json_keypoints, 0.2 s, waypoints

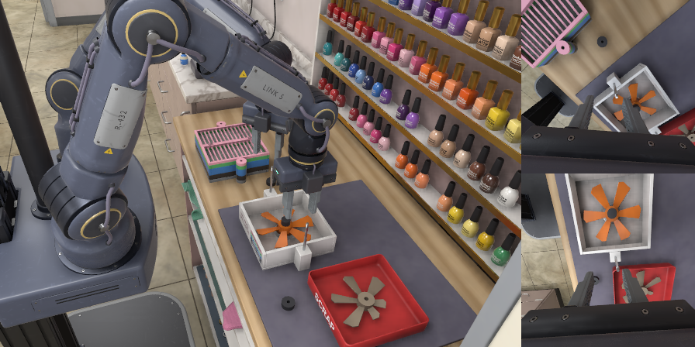R 447 -239 179, 0 0 -100, 100 -1 0, 43. L 457 -27 179, 0 -1 -100, 71 -71 0, 44. Base. Camera 141 -803 755, 29 74 -61, 94 -34 3
{"right": {"points": [447.9, -238.4, 299.2, 415.8, -238.5, 179.3, 479.2, -239.0, 179.1]}, "left": {"points": [456.7, -26.0, 298.6, 479.0, -49.4, 178.8, 434.1, -4.5, 178.5]}, "base": [0.0, 0.0, 0.000]}

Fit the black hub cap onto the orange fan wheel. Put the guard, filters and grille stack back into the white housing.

{"right": {"points": [445.3, -182.5, 299.3, 413.2, -182.4, 179.4, 476.6, -182.9, 179.2]}, "left": {"points": [453.9, 28.8, 298.3, 478.3, 9.5, 178.2, 427.9, 48.1, 178.5]}, "base": [0.0, -0.1, 0.000]}
